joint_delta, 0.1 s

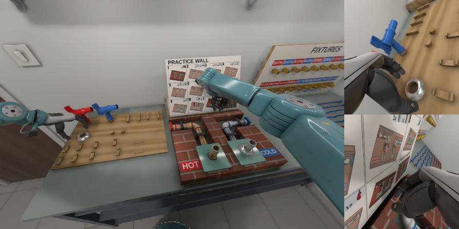R joints 89 15 -84 52 45 -102 107, 646 -252 98, -1 -3 -100, 28 -96 2, 11, tips 16 34 124, 24 60 125, 7 60 125. L joints 84 78 -90 84 109 -44 -33, 510 466 63, -1 -1 -100, -88 47 0, 66, tips 15 -6 124, 24 -87 126, 6 -87 126. Torso joints 297. Base. Head 0 43. Camera 155 -1 507, 73 0 -68, 0 -100 0

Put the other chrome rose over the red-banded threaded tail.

R500500500499500500500501t500500500i500500500m500499500 L492488499491502507495500t500500500i500500500m500501500 B500500500
